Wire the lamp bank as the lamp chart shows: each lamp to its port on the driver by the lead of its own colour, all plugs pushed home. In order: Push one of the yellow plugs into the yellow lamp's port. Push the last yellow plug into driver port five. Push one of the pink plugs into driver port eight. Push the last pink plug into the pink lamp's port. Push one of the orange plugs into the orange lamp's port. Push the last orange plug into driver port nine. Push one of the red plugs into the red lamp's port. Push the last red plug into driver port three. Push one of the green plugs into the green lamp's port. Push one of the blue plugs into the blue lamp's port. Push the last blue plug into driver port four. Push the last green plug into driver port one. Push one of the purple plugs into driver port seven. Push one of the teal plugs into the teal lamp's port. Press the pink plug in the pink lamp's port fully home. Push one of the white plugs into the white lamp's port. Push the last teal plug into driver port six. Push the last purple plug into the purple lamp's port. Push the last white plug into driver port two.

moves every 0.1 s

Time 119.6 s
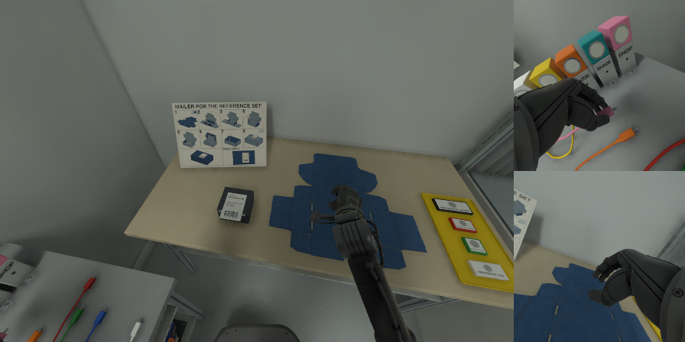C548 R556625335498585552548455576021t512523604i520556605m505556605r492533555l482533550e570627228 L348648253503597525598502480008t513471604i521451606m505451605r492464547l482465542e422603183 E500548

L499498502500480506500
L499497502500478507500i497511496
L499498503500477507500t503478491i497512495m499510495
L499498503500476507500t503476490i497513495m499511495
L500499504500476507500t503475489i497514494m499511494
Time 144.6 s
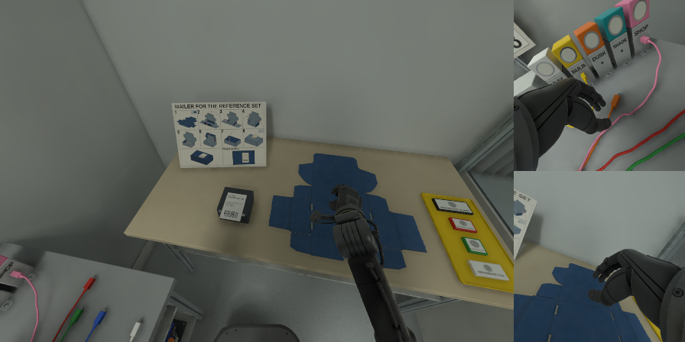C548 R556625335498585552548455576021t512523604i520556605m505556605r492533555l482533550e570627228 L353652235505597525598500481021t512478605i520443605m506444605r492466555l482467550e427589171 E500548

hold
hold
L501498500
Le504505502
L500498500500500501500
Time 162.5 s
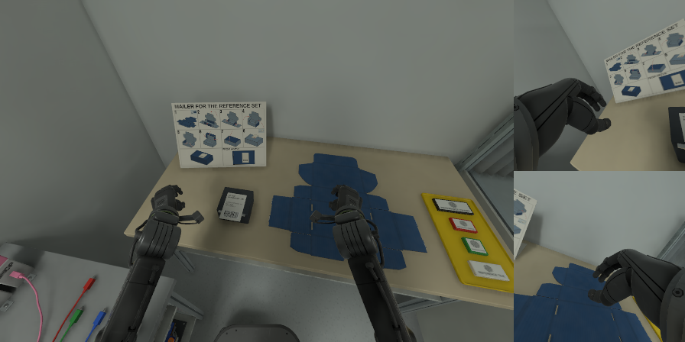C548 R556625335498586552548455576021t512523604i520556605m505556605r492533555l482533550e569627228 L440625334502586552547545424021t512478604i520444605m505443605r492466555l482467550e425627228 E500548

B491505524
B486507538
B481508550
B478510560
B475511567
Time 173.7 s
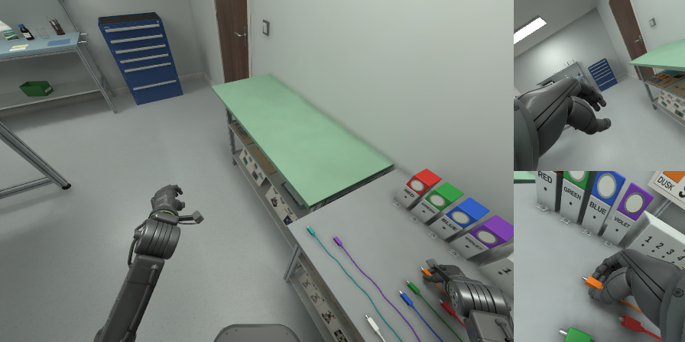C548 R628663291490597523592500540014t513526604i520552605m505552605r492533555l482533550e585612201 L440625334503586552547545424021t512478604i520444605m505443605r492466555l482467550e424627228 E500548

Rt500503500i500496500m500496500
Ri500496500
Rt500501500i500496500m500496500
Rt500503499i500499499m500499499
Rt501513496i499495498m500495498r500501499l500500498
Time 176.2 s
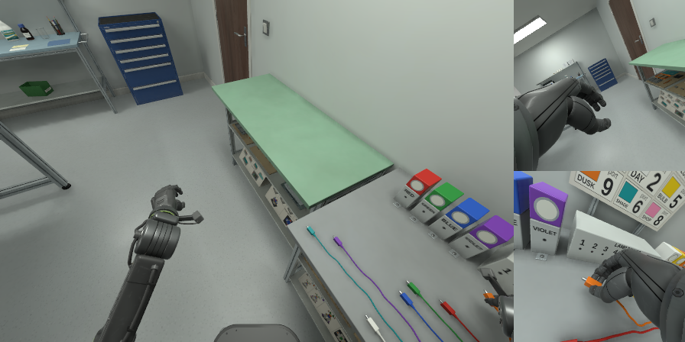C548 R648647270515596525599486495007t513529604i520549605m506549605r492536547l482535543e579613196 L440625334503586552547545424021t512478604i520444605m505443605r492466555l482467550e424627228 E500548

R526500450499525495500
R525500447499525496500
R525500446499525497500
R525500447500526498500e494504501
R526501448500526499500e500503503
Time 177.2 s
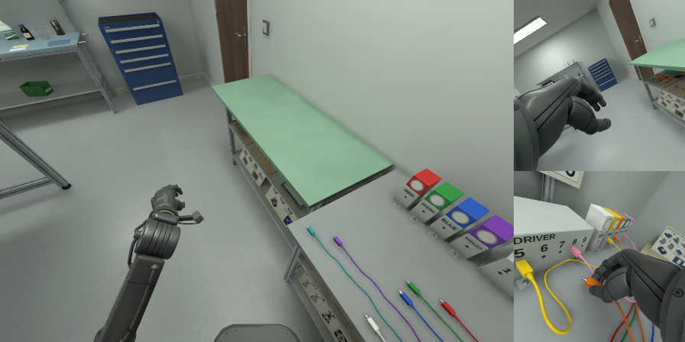C548 R672647230527596511572488431007t513529604i520549605m506549604r492536547l482535543e578614199 L440625335503586552547545424021t512478604i520444605m505443605r492466555l482467550e424627229 E500548

R533501463506524505500
R533502466506523506500
R530501471506521505500e527497528
R524501478505517504500e522502533
R515501485503512503500e514504529
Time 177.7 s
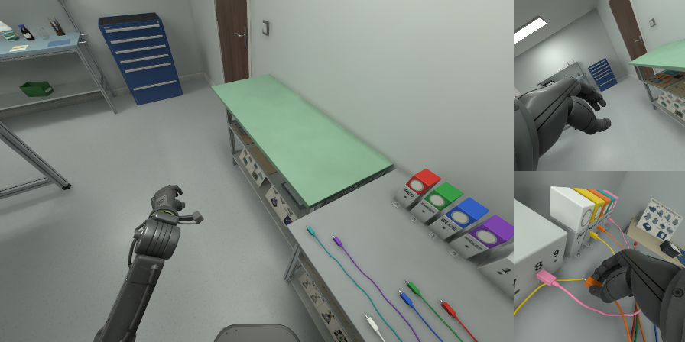C548 R684648218523596512549499413007t513529604i520549605m506549604r492536547l482535543e589613208 L440625335503586552547545424021t512478604i520444605m505443605r492466555l482467550e424627229 E500548

R507501492
hold
Rt502518493i498490496m498491496
Rt502515495i499492497m499493497
Rm499493497
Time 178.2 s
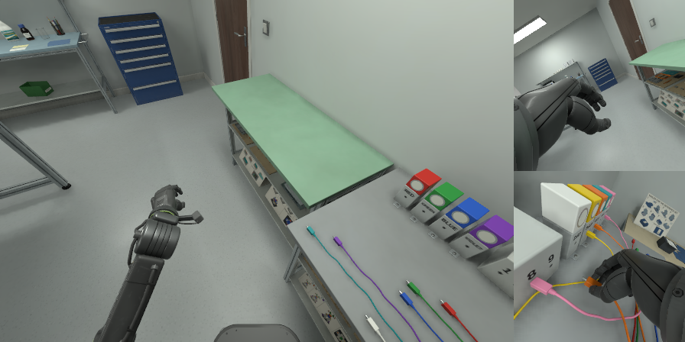C548 R686648216523597512546500411008t513528604i520549605m505549605r492536547l482535543e591614213 L440625335503586552547545424021t512478604i520444605m505443605r492466555l482467550e424627229 E500548

hold
hold
hold
R499499501e499502504
hold
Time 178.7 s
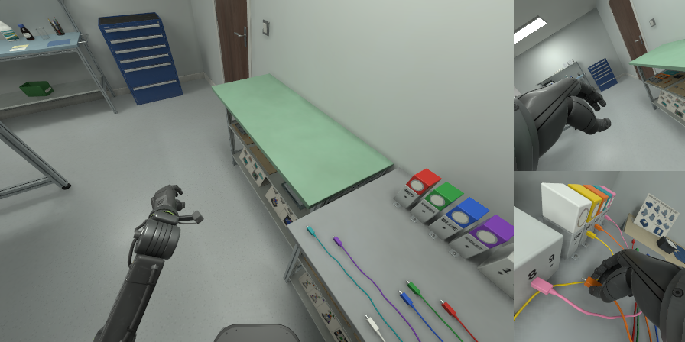C548 R686648217523597512546500411008t514528604i520549605m505549605r492536547l482535543e591614213 L440625335503586552547545424021t512478604i520444605m505443605r492466555l482467550e424627229 E500548

hold
hold
hold
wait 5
R507503503500499499500
R516507507501498499500
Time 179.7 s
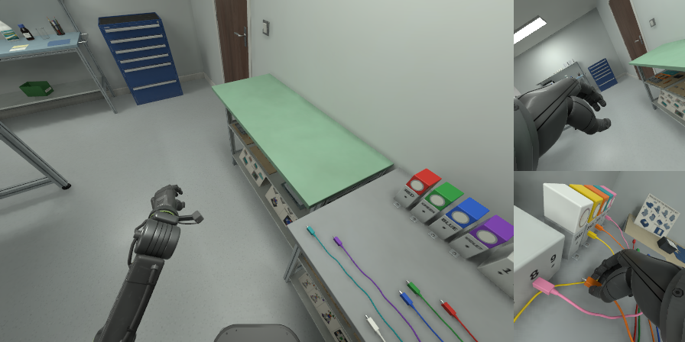C548 R687649217523597512546500411008t514528604i520549605m505549605r492536547l482535543e591614214 L440625335503586552547545424021t512478604i520444605m505443605r492466555l482467550e424627229 E500548

R523509511501497499500
R526508513t501518493i498491497m500492497
R524506512t502521491i498490496m499491496
R519503510t502523490i497489495m499490495
R514500507
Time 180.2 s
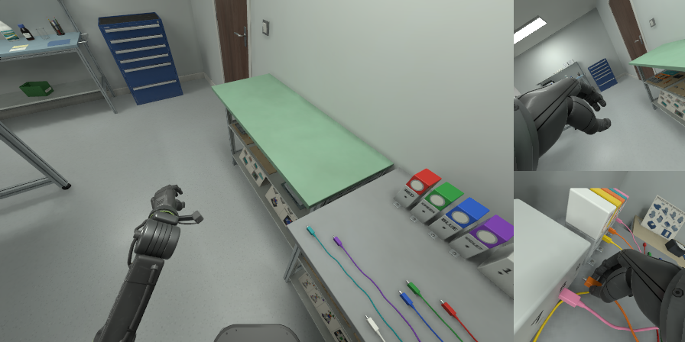C548 R696652222523596513548500412007t513529604i519549605m505549605r492536547l482535543e599610220 L440625334503586552547545424021t512478604i520444605m505443605r492466555l482467550e424627228 E500548

R509499505i498488495
R506498504t501515495i499491497m500493497
R504499503
R504499503t501515494
R503500503i499492497
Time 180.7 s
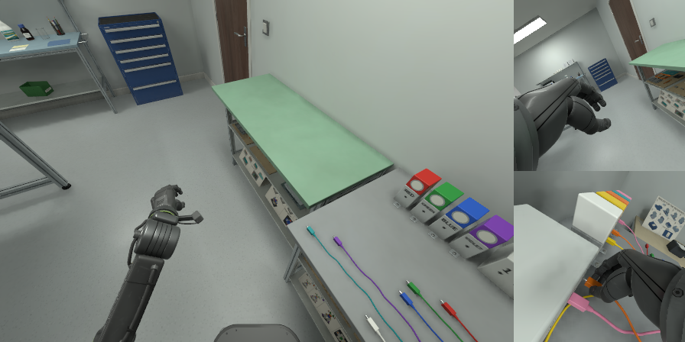C548 R699652223523596513548500412008t513528604i519549605m505549605r492536547l482535543e603607222 L440625334503586552547545424021t512478604i520444605m505443605r492466555l482467550e424627229 E500548

R502499502
Rt503518493i499491496m500492496
Rt503520492i498490496m500491496
Rt503523491i498489496m500490495
hold
Rm499490495
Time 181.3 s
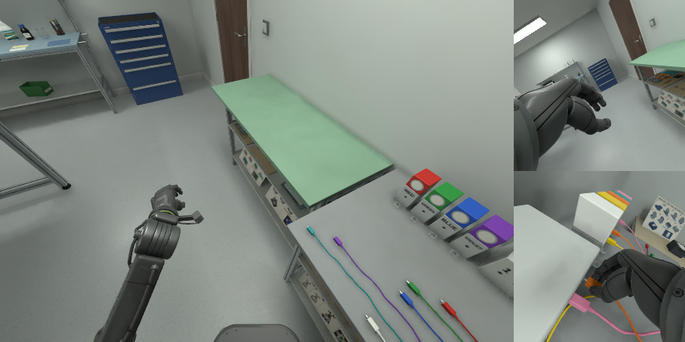C548 R700652224523596513548500412007t513529604i520549605m506549605r492536547l482535543e603607223 L440625335503586552547545424021t512478604i520444605m505443605r492466555l482467550e424627229 E500548

R498499499t503522490i498488495
R494499497
R491498495
R491497496t502515495i499492497m499493497
R494496498500499500500
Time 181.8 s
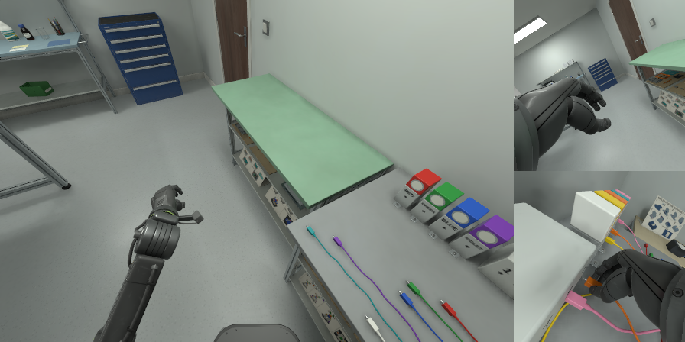C548 R697652223523596513548500412008t513529604i520549605m505549605r492536547l482535543e601609221 L440625334503586552547545424021t512478604i520444605m505443605r492466555l482467550e424627228 E500548

R498497500
R501498501t502516494
R503499502
R503499502
R503499503
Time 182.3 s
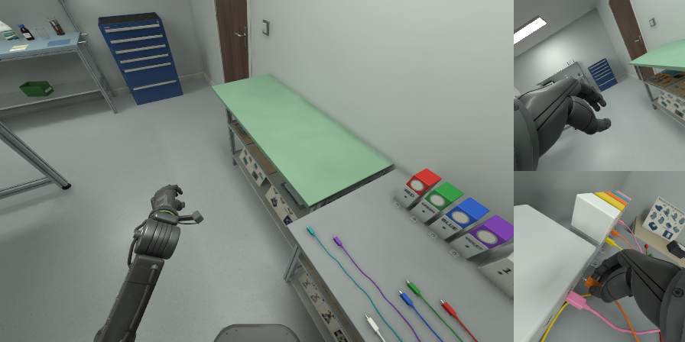C548 R698652223523596513549500413008t513528604i520549605m505549605r492536547l482535543e601608221 L440625334503586552547545424021t512478604i520444605m505443605r492466555l482467550e424627228 E500548

R503499503
R503499503
R503499502
Rt503518493i498491496m500492496
Rt503520492i498490496m500491496
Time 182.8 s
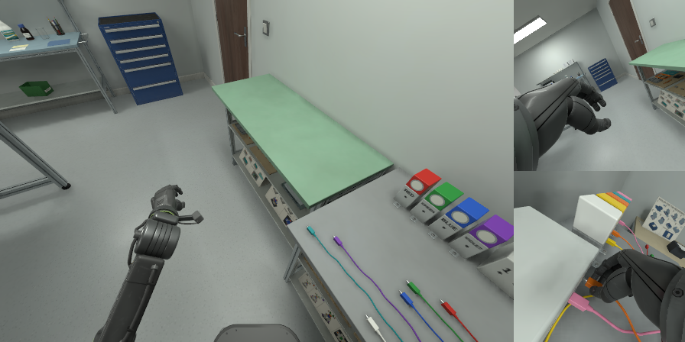C548 R699652224523596513549500413008t512528604i520549605m504549605r492536547l482535543e603607223 L440625335503586552547545424021t512478604i520444605m505443605r492466555l482467550e424627229 E500548

Rt504523490i498489495m500490494
Rm500490495
hold
R500500501t505522490
R496499499
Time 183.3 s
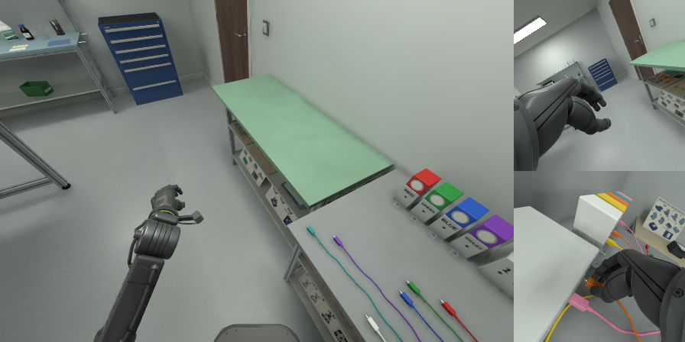C548 R699652224523596513549500413007t512529604i520549605m505549605r492536547l482535543e603607223 L440625335503585552547545424021t512478604i520444605m505443605r492466555l482467550e424627229 E500548

R492499496
R493502494
R495504494t503518493i498490497m499491496
R498503496t502514495i498491497m500493497
R500501498
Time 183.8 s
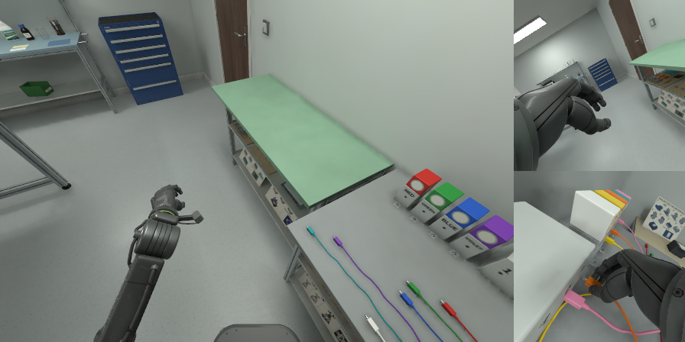C548 R697653222523596513549500413008t514529604i520550605m505549605r492536547l482535543e601609221 L440625334503586552547545424021t512478604i520444605m505443605r492466555l482467550e424627228 E500548

R502500500m500493497
R503499502
R504499503
R504499503
R503499502
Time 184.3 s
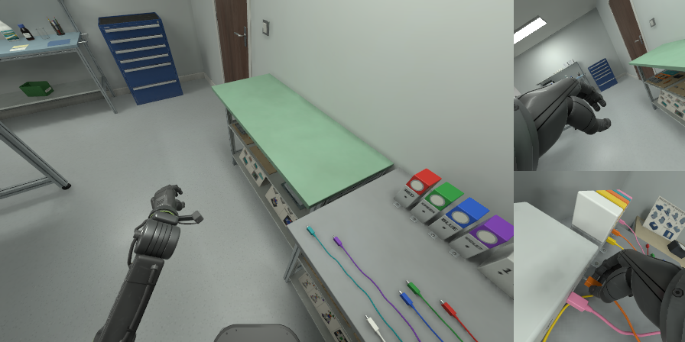C548 R699653223523596513549500413008t514529604i520550605m505549605r492536547l482535543e602608222 L440625334503586552547545424021t512478604i520444605m505443605r492466555l482467550e424627228 E500548

R502499502
R502500502t502518493i499490496m500492496
R502500502t502520492i498489496m499491496
Rt503522490i498488495m499490495
hold
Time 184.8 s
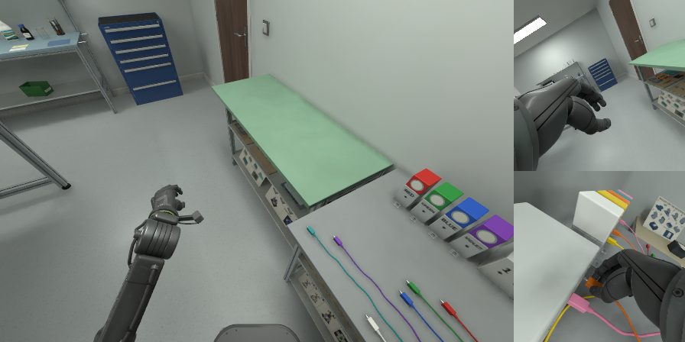C548 R700653223523596513549500413008t512529604i519549605m504549605r492536547l482535543e604607223 L440625335503585552547545424021t512478604i520444605m505443605r492466555l482467550e424627229 E500548

hold
R496499498t504522491
R492498496
R491498496
R493497497t502515495i499491497m500493497
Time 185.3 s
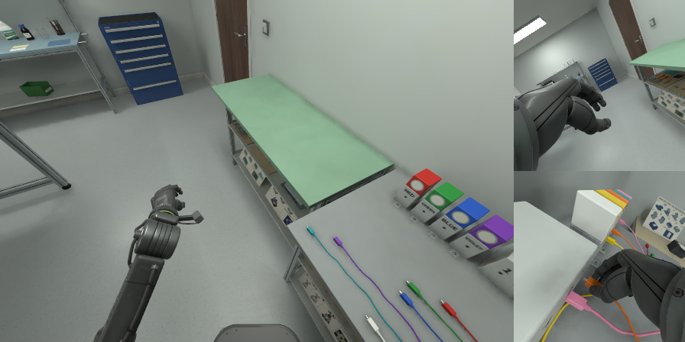C548 R698653222523596513549500413007t513529604i519549605m504549604r492536547l482535543e601609221 L440625334502586552547545424021t512478604i520444605m505443605r492466555l482467550e424627228 E500548

R496496499
R499497500i499492497
R502499501m500494497
R504499502
R504499503
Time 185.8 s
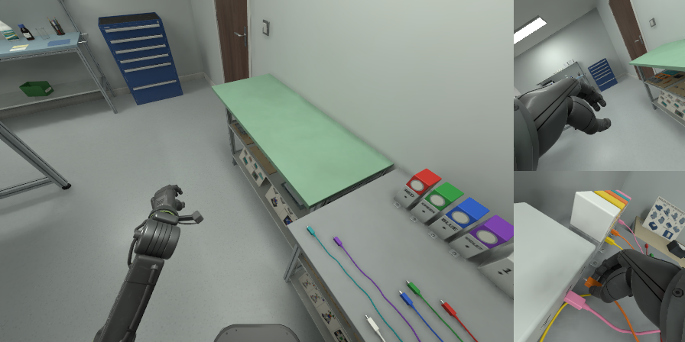C548 R698652223523596513549500413008t513528604i520549605m505549605r492536547l482535543e601608221 L440625334503586552547545424021t512478604i520444605m505443605r492466555l482467550e424627229 E500548

R504499503
R503499503
R502500502
hold
R501499501t502518493i498491497m500493497
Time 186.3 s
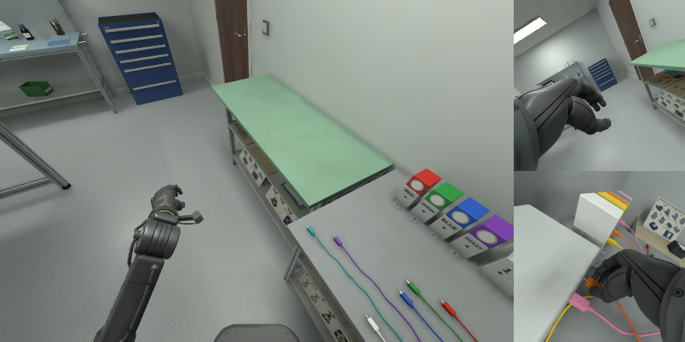C548 R700652224523596513549500413008t513528604i520549605m505549604r492536547l482535543e603607223 L440625335503586552547545424021t512478604i520444605m505443605r492466555l482467550e424627229 E500548

Rt503521492i498490496m500491496
Rt503523490i498488495m500490495
hold
hold
R501500503t505532482i497483492m499485491
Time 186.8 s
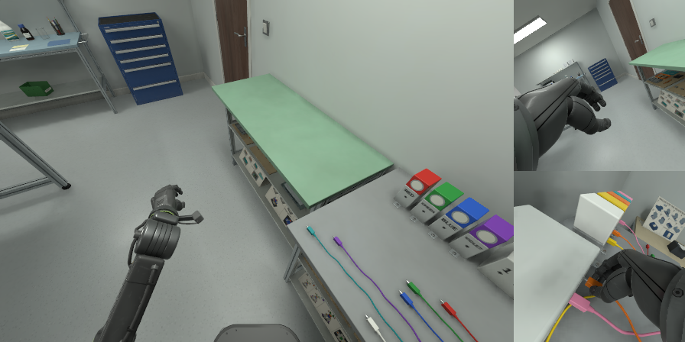C548 R700652224523596513549500413007t512529604i519549605m506549605r492536547l482535543e603607223 L440625335503586552547545424021t512478604i520444605m505443605r492466555l482467550e424627229 E500548

R502500504t507538476i497479490m498481489
R503500505t507539475i498477489m500480489
R504500504i501476488
R505500504m500480488
R506500505
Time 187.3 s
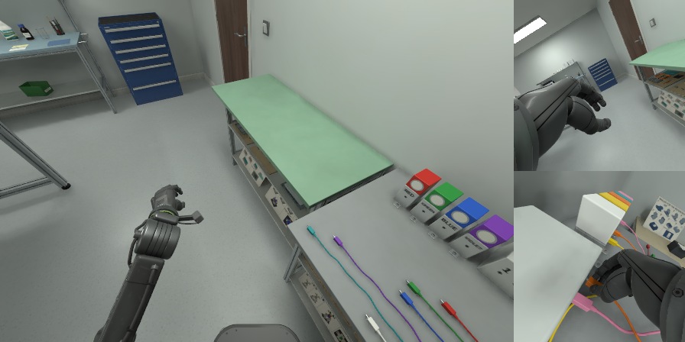C548 R701652225523596513549500413006t513530604i519549605m504548605r492536547l482535543e605606225 L440625335503585552547545424021t512478604i520444605m505443605r492466555l482467550e425627229 E500548

R506500506
R506500507
R506501507
R505502505
R504501504
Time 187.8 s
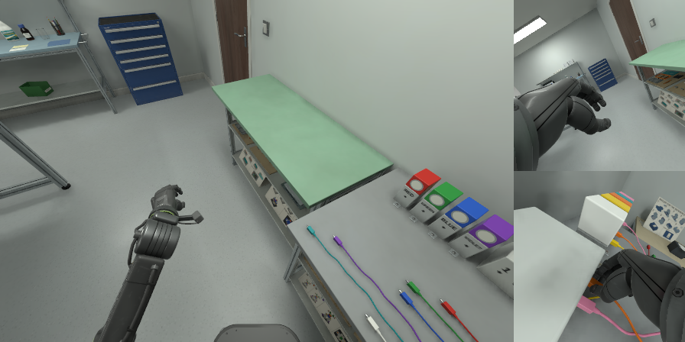C548 R702653226523597513549500413006t513530603i519549605m505548605r492536547l482535543e606606226 L440624335503585552547545424021t512478604i520444605m505443605r492466555l482467550e425627229 E500548

R503500503
R503500504
R503500505
hold
hold
R500500502t503522491i499487495m500489495
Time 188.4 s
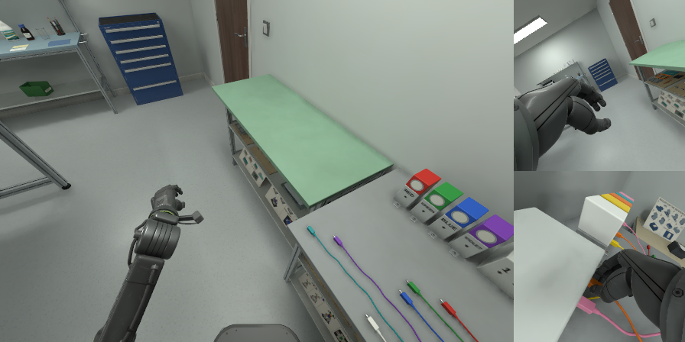C548 R702652226523597513549500413006t513530603i519549605m505548605r492536547l482535543e606606226 L440624335503585552547545424021t512478604i520444605m505443605r492466555l482467550e425627229 E500548

R498499499t499500500i500499500m500499500
R497499499t500499500i500501500m500501500
R498499500500500500500t499499500i499502500m499501500
R498499500t500499499i499502499m499502499
R497497499t500498499i499502499m500502499
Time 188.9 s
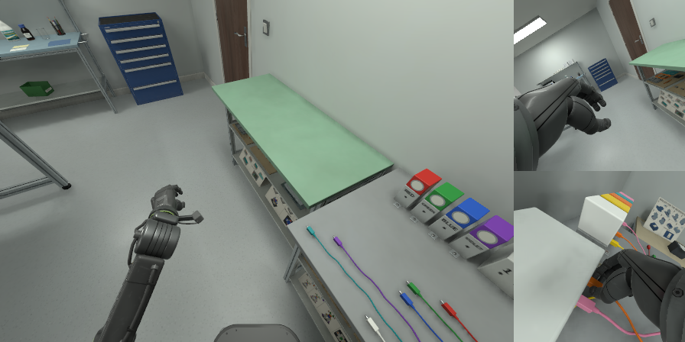C548 R701652225523596513549500413012t513528604i519553605m505552605r492536547l482535543e604606224 L440624334503586552547545424021t512478604i520444605m505443605r492466555l482467550e424627228 E500548

R493490497t500494500i500505499m500505499r500500502l500499503
R488483493t500495501i501504500m500505500r500499503
R478476488i501502500m500503500r500498506l500498505e483510480
R470473484500501500500m500501501e475519489
R466475482r500500503l500500502e469528519
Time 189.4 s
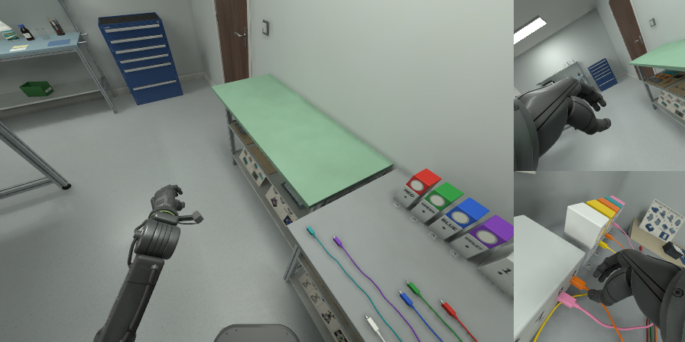C548 R694645221523596513549500413022t513522604i519557605m505557605r492534553l482533548e599610219 L440625335502586552547545424021t512478604i520444605m505443605r492466555l482467550e424627229 E500548

R466480482500502500500r500500502l501500501e470530543
R471487485r500500502l501500501e477522547
R478492488499502501500e485513536
R486496492499502501500l500500501e492506522
R491497494l500500501e496503513
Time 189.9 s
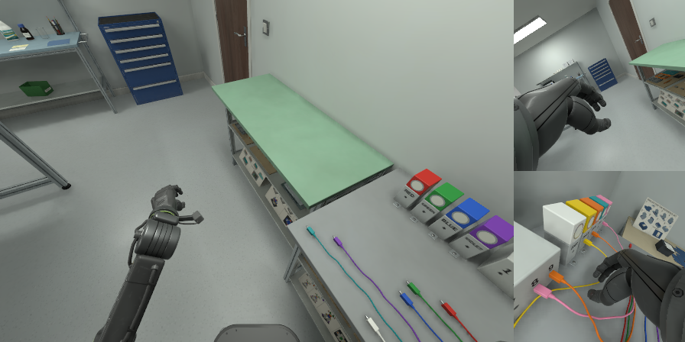C548 R684640216523596513547500412022t513522604i519557605m505556606r492534555l482533549e590619233 L440625334503586552547545424021t512478604i520444605m505443605r492466555l482467550e424627228 E500548

hold
hold
hold
hold
R495500503499496499500e493504504
R491500505497491497500e485509503
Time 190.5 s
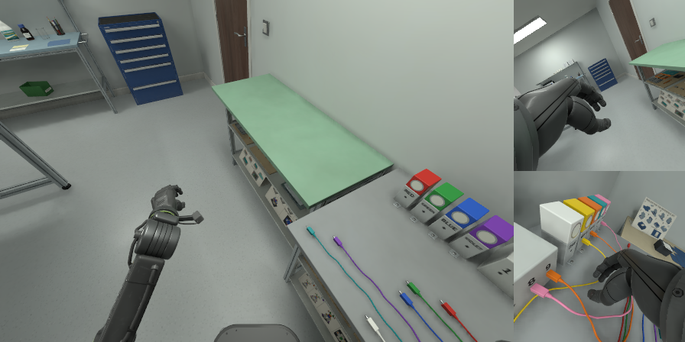C548 R683640216523596512547500412022t513522604i519557605m505556606r492534555l482533550e589619235 L440625334503586552547545424021t512478604i520444605m505443605r492466555l482467550e424627228 E500548

R485501509494485496500
R482501512493480494500
R479502515493478494500
R478503518494476494500
R477503521495476495500
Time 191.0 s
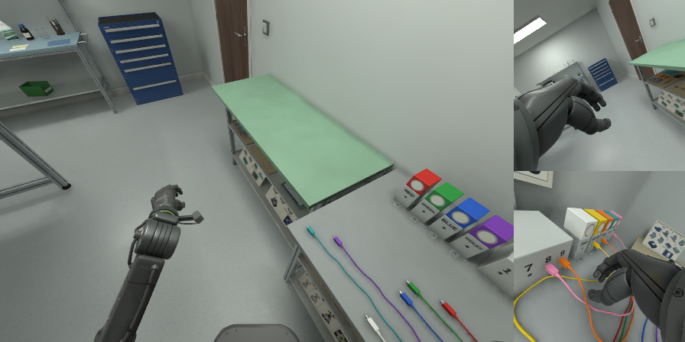C548 R677640221527596510568488428022t513522604i519557605m505556606r492534555l482533550e577625232 L440625334503586552547545424021t512478604i520444605m505443605r492466555l482467550e424627228 E500548

R477503525496475495500
R477503528497475496500
R476503531499475498500
R476502534500475499500
R475502536500474501500
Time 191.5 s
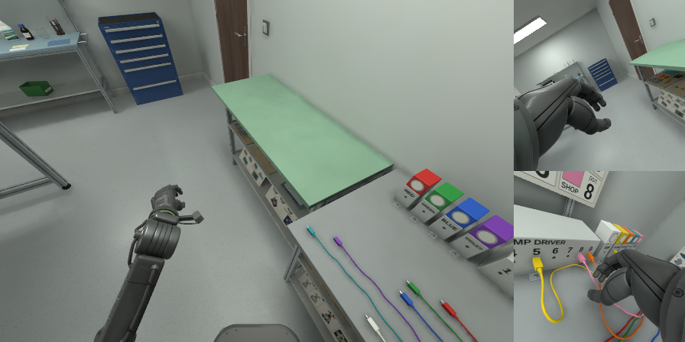C548 R668642233528595515588481457022t513522604i519557605m505556606r492534555l482533550e564628226 L440625334503586552547545424021t512478604i520444605m505443605r492466555l482467550e424627228 E500548

R474503537501474502500
R472504537501474504500
R469506535501475505500e487497478
R466508533501475506500
R461511529501475508500e487494472
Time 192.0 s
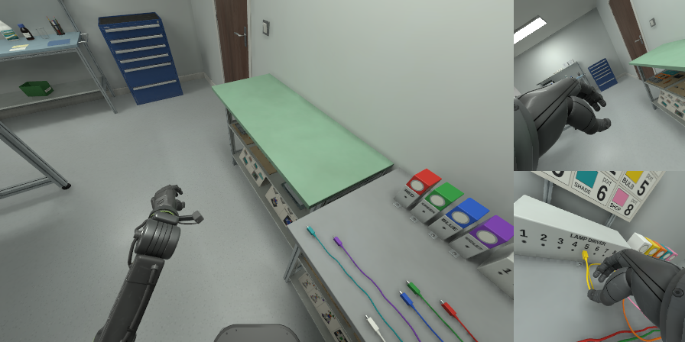C548 R656644248516596523598486490022t513522604i519557605m505556606r492534555l482533550e557628218 L440625334503586552547545424021t512478604i520444605m505443605r492466555l482467550e424627228 E500548

R457514526501475509500e489490463
R455515523500476509500e493485454
R456516520500478508500e498481451
R463514516500482507500e503480456
R472511511500487506500e507481464
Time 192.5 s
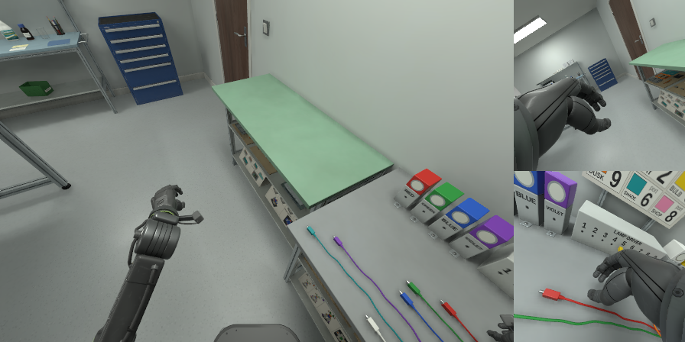C548 R638649258498597525597496522022t513522604i519557605m505556606r492534555l482533550e554622202 L440625335503586552547545424021t512478604i520444605m505443605r492466555l482467550e424627229 E500548

R483507507500491505500
R490504504
hold
hold
hold
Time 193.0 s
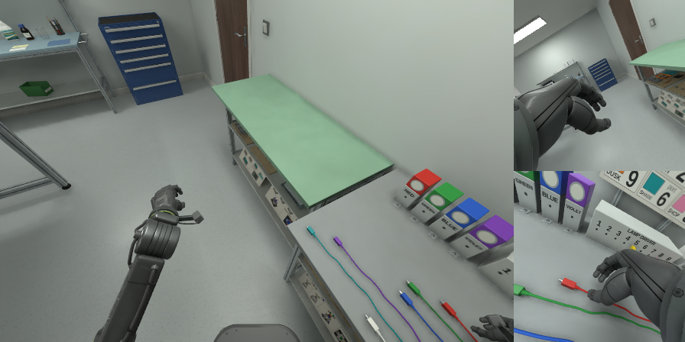C548 R633651260492597524595500530022t513522604i519557605m505556606r492534555l482533550e556619196 L440625335503586552547545424021t512478604i520444605m505443605r492466555l482467550e424627229 E500548

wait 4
R500500499
hold
hold
R497506508500497500500
R494513516500495500500
R492521524500492500500e505503507
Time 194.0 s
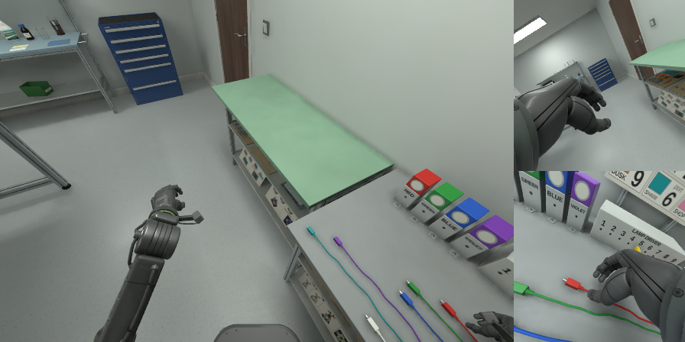C548 R632654263491597524594500533022t513522604i519557605m505556606r492534555l482533550e556619197 L440625335503586552547545424021t512478604i520444605m505443605r492466555l482467550e424627229 E500548

R491526526500492500500e510500501
R493526520500494500500e512497497
R495522511e510496495
R497513504
hold
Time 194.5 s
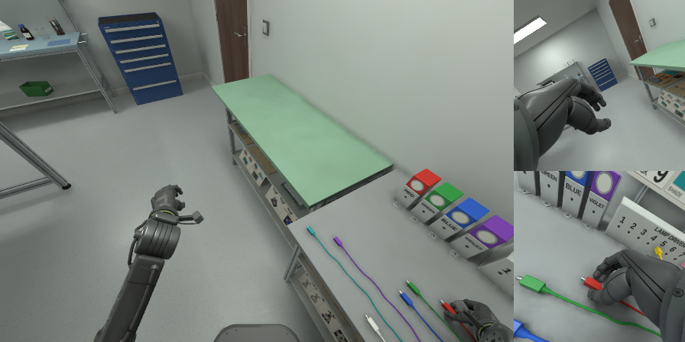C548 R630663269490597524592500539021t513522604i519557605m505556605r492534555l482533550e559619197 L440625335503586552547545424021t512478604i520444605m505443605r492466555l482467550e424627229 E500548

hold
hold
Rm501500500
Rt500505500i500496500m500495500
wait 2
Rt500504500i500496500m500496500
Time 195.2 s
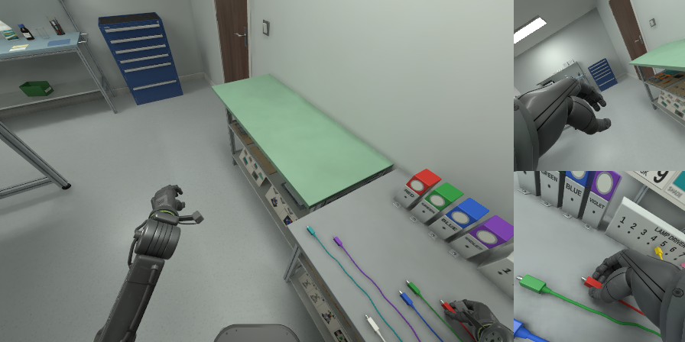C548 R630663269490597524592500539013t513527604i519553605m505552605r492534555l482533550e560619197 L440625335503586552547545424021t512478604i520444605m505443605r492466555l482467550e424627228 E500548

Rt500504500m500496500
Rt500504500i500496500m500496500
Rt500504499i500499500m500499500
Rt501513495i499495498m500495497r500500499l500500499
Rt502522490i499491496m499491495r500500497l500500498
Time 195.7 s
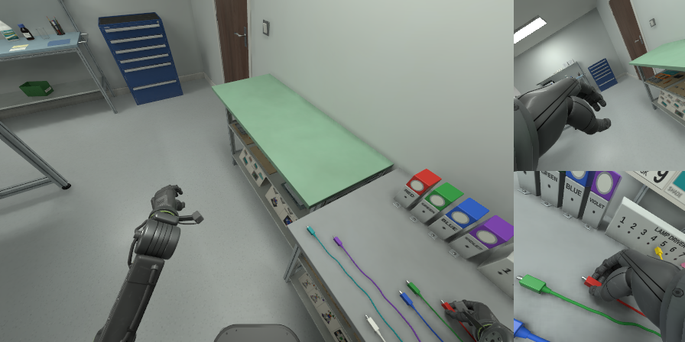C548 R630663269490597524592500539009t513529604i519551605m505550605r492534555l482533549e560619197 L440625335503586552547545424021t512478604i520444605m505443605r492466555l482467550e424627228 E500548

Rt503524489i498489495m499489494l501500498
Rt502520492i499490496m499490496l501500498
Rt502521491i498489496m500489495r500500498l501501498
Rt501515494i499492497m500492497r500500498l500500498
Rt502518493i498491497m500491496r500500498l500500498
Rt501516494i499492497m500492497r500500498l500500498
